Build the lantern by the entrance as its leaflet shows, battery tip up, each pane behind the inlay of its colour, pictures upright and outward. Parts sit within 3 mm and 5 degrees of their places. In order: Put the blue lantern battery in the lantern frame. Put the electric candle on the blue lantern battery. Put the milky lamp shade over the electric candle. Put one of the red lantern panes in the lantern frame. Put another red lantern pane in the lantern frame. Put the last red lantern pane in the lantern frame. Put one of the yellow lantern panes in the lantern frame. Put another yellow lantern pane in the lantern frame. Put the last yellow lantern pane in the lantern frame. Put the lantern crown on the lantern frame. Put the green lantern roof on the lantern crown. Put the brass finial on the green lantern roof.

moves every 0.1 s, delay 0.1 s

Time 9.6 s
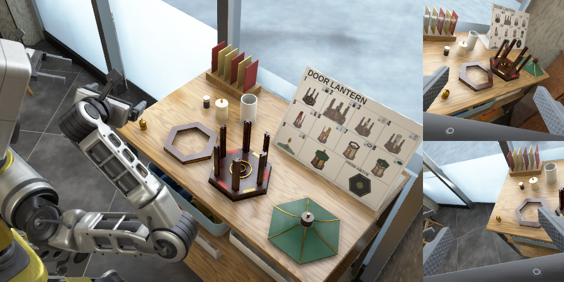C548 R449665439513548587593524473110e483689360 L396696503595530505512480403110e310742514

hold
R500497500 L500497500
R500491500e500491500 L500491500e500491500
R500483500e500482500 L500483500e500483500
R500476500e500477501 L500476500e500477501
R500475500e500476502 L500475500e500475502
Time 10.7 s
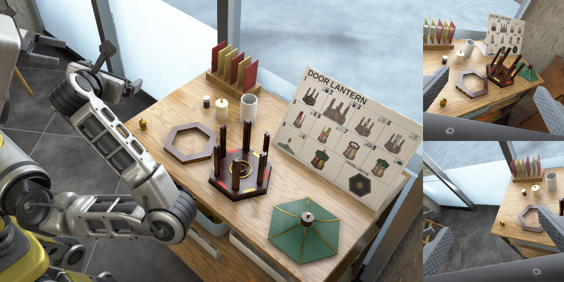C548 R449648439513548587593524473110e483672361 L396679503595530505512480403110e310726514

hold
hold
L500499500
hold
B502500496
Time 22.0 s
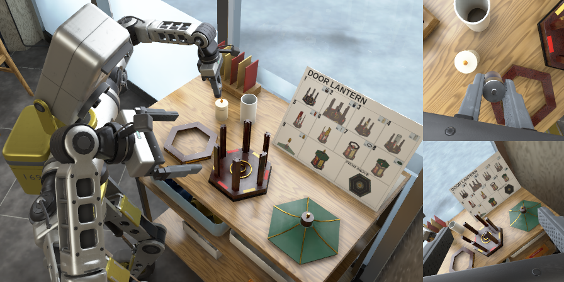C548 R492648386575548545538524411110e453672310 L509738525520598496477501403025e433700559

L515481454e532420482
L518481447499501500500e539434474
L519483444e541448468
L519487443499501499500e541459464
L519491442499501499500e540468460
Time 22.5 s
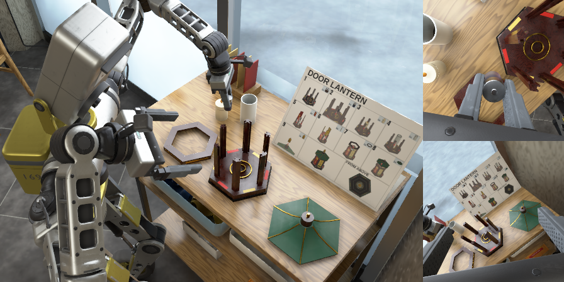C548 R492648386575548545538524411110e453672310 L517729499519598496476501403025e451660549

L519496443e539477459
L517505449e538492466
L514515459499501499500e534503473
L510527473e527508480
L507537485
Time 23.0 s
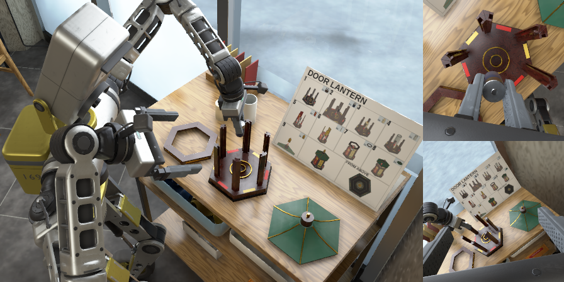C548 R492648386575548545538524411110e453672310 L525732472520598496475501403025e472651529

L504544494
L502547499e518521494
L500546500e517529500
L500541501e514526499
L500532501e511518496
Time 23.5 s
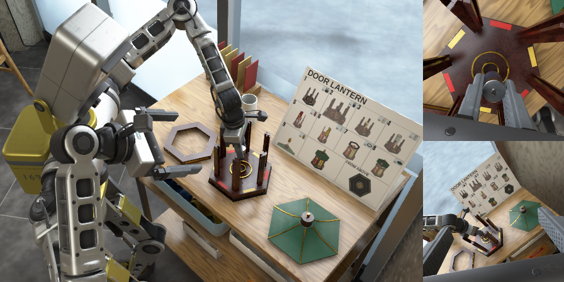C548 R492648386575548545538524411110e453672310 L526756470520598495475500403025e483661524

L500523500
L500514500
L500507500
hold
hold
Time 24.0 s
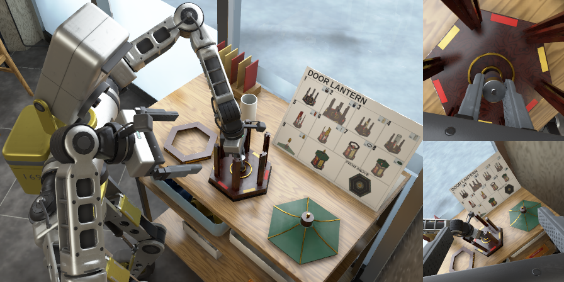C548 R492648386575548545538524411110e453672310 L526765470520598495475500403025e487667522

L500501500
L501502500
L501504501
L501505501
L500507500
L500508500
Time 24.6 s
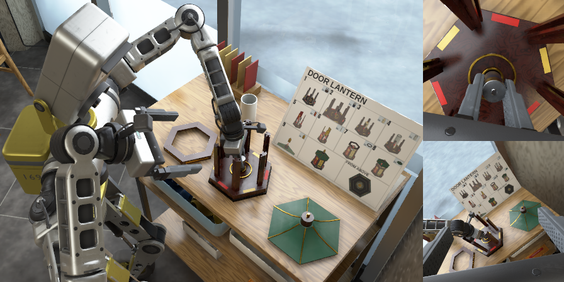C548 R492648386575548545538524411110e453672310 L526767470520598495475500403025e487668522

L500507501
L500504501
L500502500
hold
hold
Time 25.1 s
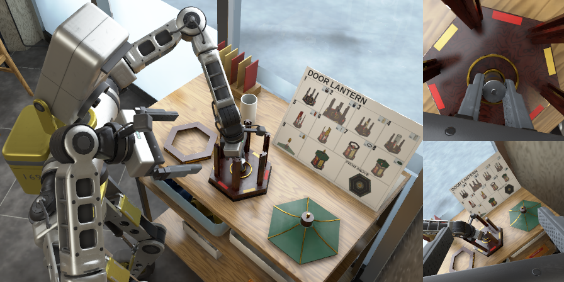C548 R492648386575548545538524411110e453672310 L526770470520598495475500403025e488670521

L500501500500500500517
hold
hold
hold
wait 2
L500494500
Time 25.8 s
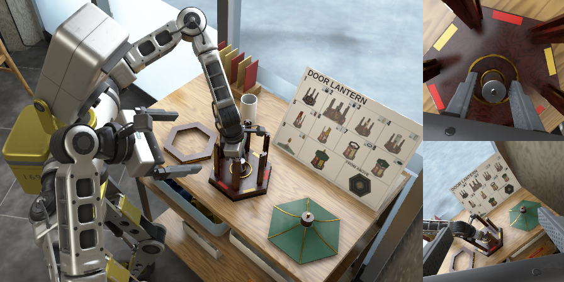C548 R492648386575548545538524411110e453672310 L526770470520598495475500403042e488670521

L500487499
L500476499
L500465500
L500456500
L500452501
